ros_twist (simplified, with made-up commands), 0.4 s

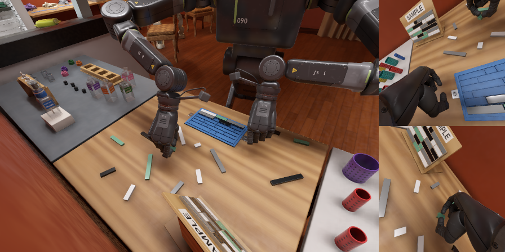R 498 -122 36, -9 -4 -99, 99 13 -10, 3, tips 18 33 106, 18 58 108, 7 45 65, -10 42 57, -22 41 52. L 340 94 34, -16 -3 -99, -98 -11 17, 9, tips 18 -30 107, 18 -65 108, 6 -43 74, -10 -40 66, -22 -39 59. Base. Camera 809 127 490, -64 -37 -67, -45 89 -6

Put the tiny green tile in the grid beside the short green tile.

right_twist: {linear: {x: -0.274, y: 0.029, z: 0.003}, angular: {x: -0.07, y: 0.06, z: -0.46}}
right_gripper: {position: 0.000}
right_thumb: {thumb_x: 0.000, thumb_y: 0.000, thumb_z: 0.000}
right_index: {index_x: 0.000, index_y: 0.000, index_z: 0.000}
right_middle: {middle_x: 0.000, middle_y: 0.000, middle_z: 0.000}
right_ring: {ring_x: 0.000, ring_y: 0.000, ring_z: 0.000}
right_little: {little_x: 0.000, little_y: 0.000, little_z: 0.000}
left_twist: {linear: {x: 0.105, y: 0.161, z: 0.000}, angular: {x: 0.02, y: -0.04, z: 0.55}}
left_gripper: {position: 0.009}
left_thumb: {thumb_x: 0.000, thumb_y: 0.000, thumb_z: 0.000}
left_index: {index_x: 0.000, index_y: 0.000, index_z: 0.000}
left_middle: {middle_x: 0.000, middle_y: 0.000, middle_z: 0.000}
left_ring: {ring_x: 0.000, ring_y: 0.000, ring_z: 0.000}
left_little: {little_x: 0.000, little_y: 0.000, little_z: 0.000}
cmd_vel: {linear: {x: 0.000, y: 0.000}, angular: {z: 0.000}}
